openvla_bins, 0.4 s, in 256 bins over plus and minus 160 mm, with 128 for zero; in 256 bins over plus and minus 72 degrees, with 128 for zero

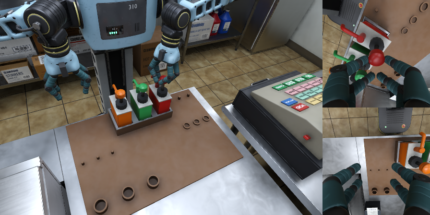R -274 -56 607, -9 65 75, 90 -27 34, 59, tips 18 -38 131, 19 38 131, -19 37 131, -19 -38 131. L 0 -103 727, -20 76 61, 84 46 -30, 27, tips 19 22 131, 19 -21 131, -19 -10 128, -19 9 128. Base. Camera 703, 9 -65 -75

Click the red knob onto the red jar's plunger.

128 128 128 128 128 128 136 128 128 128 128 128 128 128 128 128 128 128 128 128 133 134 128 128 128 27 128 130 129 128 124 129 128 127 129 128 129 129 128 128 128
